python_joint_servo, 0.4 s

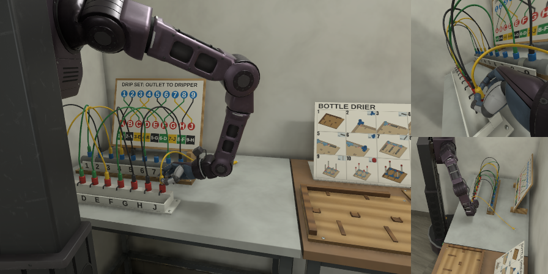R joints 42 68 -119 84 22 55 82, 233 -218 73, -38 81 -44, 90 44 4, 2, tips 16 29 90, 15 49 91, 6 38 52, -8 36 47, -18 35 43. Torso joints 792. Base. Camera -514 -352 420, 96 -1 -27, -1 -100 -1
arm.servo_j([0.734, 1.190, -2.069, 1.467, 0.382, 0.959, 1.435])
arm.gripper.move(0.002)
arm.move_thumb(0.016, 0.029, 0.090)
arm.move_index(0.015, 0.049, 0.091)
arm.move_middle(0.006, 0.038, 0.052)
arm.move_ring(-0.008, 0.036, 0.047)
arm.move_little(-0.018, 0.035, 0.043)
torso.move(0.792)
base.move(0.000, 0.000, 0.000)

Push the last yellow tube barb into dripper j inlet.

arm.servo_j([0.727, 1.186, -2.070, 1.457, 0.384, 0.964, 1.433])
arm.gripper.move(0.000)
arm.move_thumb(0.016, 0.041, 0.084)
arm.move_index(0.018, 0.036, 0.083)
arm.move_little(-0.017, 0.034, 0.043)
